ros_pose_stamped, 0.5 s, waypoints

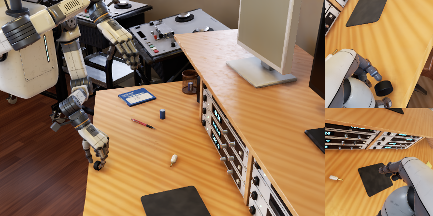R 437 74 398, 0 0 -100, 100 0 0, 96, tips 15 -12 123, 21 106 124, 4 106 125, -13 107 122, -28 104 102. L 375 -39 32, 0 -1 -100, -100 -6 0, 20, tips 15 -22 125, 15 -71 126, 6 -43 74, -10 -40 66, -21 -39 59. Camera 1234 -878 916, -49 72 -49, 83 55 -2
right_pose: {position: {x: 0.4367, y: 0.0740, z: 0.3985}, orientation: {x: -0.708, y: -0.707, z: 0.000, w: 0.000}}
right_gripper: {position: 0.0960}
right_thumb: {thumb_x: 0.0149, thumb_y: -0.0120, thumb_z: 0.1231}
right_index: {index_x: 0.0211, index_y: 0.1056, index_z: 0.1242}
right_middle: {middle_x: 0.0039, middle_y: 0.1063, middle_z: 0.1253}
right_ring: {ring_x: -0.0126, ring_y: 0.1067, ring_z: 0.1216}
right_little: {little_x: -0.0282, little_y: 0.1043, little_z: 0.1022}
left_pose: {position: {x: 0.3745, y: -0.0392, z: 0.0322}, orientation: {x: 0.729, y: -0.684, z: 0.007, w: 0.004}}
left_gripper: {position: 0.0199}
left_thumb: {thumb_x: 0.0149, thumb_y: -0.0220, thumb_z: 0.1245}
left_index: {index_x: 0.0150, index_y: -0.0705, index_z: 0.1256}
left_middle: {middle_x: 0.0062, middle_y: -0.0433, middle_z: 0.0743}
left_ring: {ring_x: -0.0100, ring_y: -0.0401, ring_z: 0.0658}
left_little: {little_x: -0.0215, little_y: -0.0391, little_z: 0.0594}

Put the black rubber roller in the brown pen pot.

right_pose: {position: {x: 0.4368, y: 0.0741, z: 0.3985}, orientation: {x: -0.708, y: -0.707, z: 0.000, w: 0.000}}
left_pose: {position: {x: 0.3745, y: -0.0392, z: 0.0252}, orientation: {x: 0.729, y: -0.684, z: 0.008, w: 0.004}}
left_gripper: {position: 0.0177}
left_thumb: {thumb_x: 0.0155, thumb_y: -0.0236, thumb_z: 0.1243}
left_index: {index_x: 0.0151, index_y: -0.0700, index_z: 0.1249}
left_middle: {middle_x: 0.0063, middle_y: -0.0433, middle_z: 0.0740}
left_ring: {ring_x: -0.0100, ring_y: -0.0402, ring_z: 0.0658}
